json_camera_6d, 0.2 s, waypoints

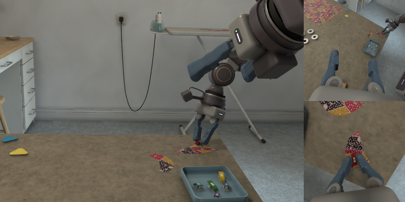R 132 100 1089, -30 95 2, -65 -22 73, 9. L 93 -39 524, -44 42 80, 87 -2 49, 72. Base. Camera 405, 3 -97 -26
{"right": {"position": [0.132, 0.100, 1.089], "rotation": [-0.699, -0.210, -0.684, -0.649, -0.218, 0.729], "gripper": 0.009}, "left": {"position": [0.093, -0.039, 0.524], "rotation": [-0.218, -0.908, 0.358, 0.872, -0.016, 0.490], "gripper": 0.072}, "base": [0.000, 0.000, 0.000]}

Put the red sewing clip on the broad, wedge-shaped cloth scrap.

{"right": {"position": [0.132, 0.109, 1.091], "rotation": [-0.744, -0.217, -0.632, -0.589, -0.232, 0.774], "gripper": 0.007}, "left": {"position": [0.093, -0.039, 0.524], "rotation": [-0.217, -0.908, 0.358, 0.872, -0.016, 0.490], "gripper": 0.072}, "base": [0.000, 0.000, 0.000]}
